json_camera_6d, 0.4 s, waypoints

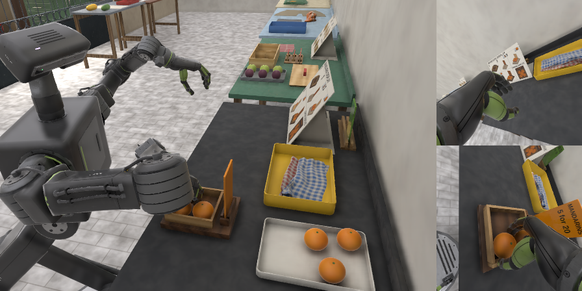R -108 178 988, -5 93 36, 80 -18 57, 68, tips 15 5 125, 23 88 125, 7 88 126, -10 41 60, -22 40 54. L -71 -208 1193, 32 77 55, -92 40 -2, 42, tips 15 -18 125, 21 -75 125, 4 -75 125, -12 -75 121, -28 -78 109. Base. Camera 711, -2 -86 -51
{"right": {"position": [-0.108, 0.178, 0.988], "rotation": [-0.594, -0.320, 0.738, 0.803, -0.181, 0.568], "gripper": 0.068, "thumb": [0.015, 0.005, 0.125], "index": [0.023, 0.088, 0.125], "middle": [0.007, 0.088, 0.126], "ring": [-0.010, 0.041, 0.060], "little": [-0.022, 0.040, 0.054]}, "left": {"position": [-0.071, -0.208, 1.193], "rotation": [0.230, 0.495, -0.838, -0.918, 0.395, -0.018], "gripper": 0.042, "thumb": [0.015, -0.018, 0.125], "index": [0.021, -0.075, 0.125], "middle": [0.004, -0.075, 0.125], "ring": [-0.012, -0.075, 0.121], "little": [-0.028, -0.078, 0.109]}, "base": [0.000, 0.000, 0.000]}

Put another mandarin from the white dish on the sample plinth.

{"right": {"position": [-0.108, 0.139, 0.959], "rotation": [-0.575, -0.321, 0.752, 0.817, -0.182, 0.547], "gripper": 0.077, "thumb": [0.015, 0.001, 0.124], "index": [0.023, 0.093, 0.125], "middle": [0.007, 0.093, 0.126], "ring": [-0.010, 0.041, 0.065], "little": [-0.021, 0.040, 0.058]}, "left": {"position": [-0.071, -0.208, 1.193], "rotation": [0.230, 0.495, -0.838, -0.918, 0.395, -0.018], "gripper": 0.042, "thumb": [0.015, -0.018, 0.124], "index": [0.021, -0.075, 0.125], "middle": [0.004, -0.075, 0.125], "ring": [-0.012, -0.075, 0.121], "little": [-0.028, -0.078, 0.109]}, "base": [0.000, 0.000, 0.000]}
